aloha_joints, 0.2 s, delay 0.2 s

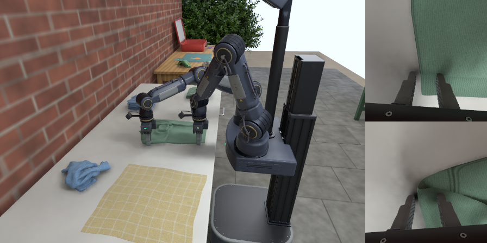R joints -34 79 2 36 -19 77 30, 567 150 816, 0 0 -100, 19 -98 0, 34. L joints -28 25 -6 130 -27 35 46, 313 108 814, 0 -1 -100, 0 -100 1, 30. Torso joints 430. Base. Camera 196 1135 1457, 17 -87 -46, -98 -18 -3
[-0.491, 0.443, -0.108, 2.274, -0.477, 0.614, 0.805, 0.27, -0.597, 1.373, 0.031, 0.635, -0.330, 1.350, 0.526, 0.31, 0.430, 0.000, 0.000, 0.000]

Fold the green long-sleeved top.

[-0.511, 0.459, -0.107, 2.267, -0.478, 0.615, 0.828, 0.13, -0.587, 1.360, 0.030, 0.664, -0.331, 1.333, 0.521, 0.23, 0.430, 0.000, 0.000, 0.000]
